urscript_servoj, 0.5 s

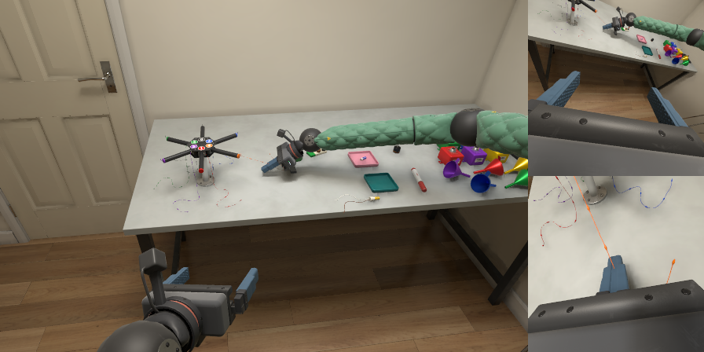R joints 62 41 -79 70 -79 26 -35, 1018 -239 831, 57 57 -60, 70 -71 -1, 0. L joints -1 53 15 130 -79 67 -18, 590 341 1128, 40 -81 -44, -82 -53 22, 110. Torso joints 738. Camera 305 541 1582, 54 -59 -60, -73 -68 1
servoj([1.0894, 0.7109, -1.3825, 1.2294, -1.3735, 0.4560, -0.6077]) # right
rq_move(255) # right
servoj([-0.0142, 0.9283, 0.2562, 2.2738, -1.3799, 1.1651, -0.3218]) # left
rq_move(0) # left
set_torso([0.738])

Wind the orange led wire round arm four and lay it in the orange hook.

servoj([1.1541, 0.7386, -1.4413, 1.2860, -1.4646, 0.4548, -0.4517]) # right
servoj([-0.0160, 0.9284, 0.2588, 2.2749, -1.3795, 1.1653, -0.3216]) # left
